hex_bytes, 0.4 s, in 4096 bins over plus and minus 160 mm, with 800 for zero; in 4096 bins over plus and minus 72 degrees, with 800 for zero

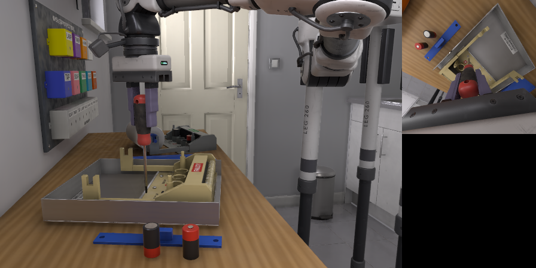R -112 92 636, 0 100 1, -83 0 56, 31. Base. Camera 278, 0 19 98, 100 1 0

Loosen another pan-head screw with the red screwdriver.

7728608188077F8D82CF6800800800
